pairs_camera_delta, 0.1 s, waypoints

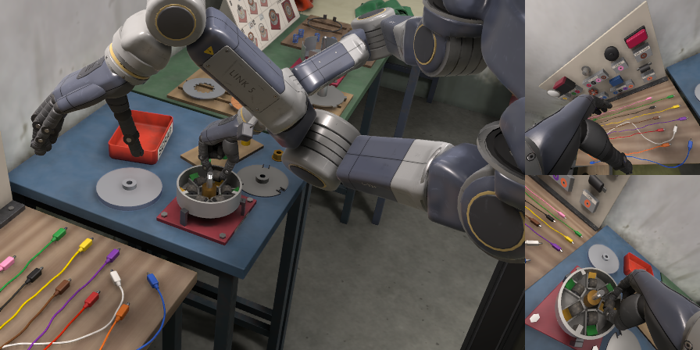R -91 -6 1238, -9 81 58, -92 -30 26, 4, tips 15 34 124, 15 61 125, 7 45 64, -10 43 57, -22 41 52. L -227 -42 823, -9 81 58, 99 12 -1, 96, tips 15 12 123, 21 -106 124, 4 -106 125, -13 -107 122, -28 -104 102. Base. Camera 803, 9 -81 -58

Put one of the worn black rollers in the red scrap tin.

R: position x=+1 y=-7 z=-5 rotation rx=+0.1 ry=-0.5 rz=-0.3 grip=-4 thumb thumb_x=+1 thumb_y=+14 thumb_z=-4 index index_x=+2 index_y=-14 index_z=-4 middle middle_x=+0 middle_y=+0 middle_z=+1 ring ring_x=+0 ring_y=+0 ring_z=+0 little little_x=+0 little_y=+0 little_z=+0 | L: position x=+0 y=+0 z=+0 rotation rx=+0.1 ry=+0.0 rz=+0.0 | base forward=+0 left=+0 turn_left=+0.0
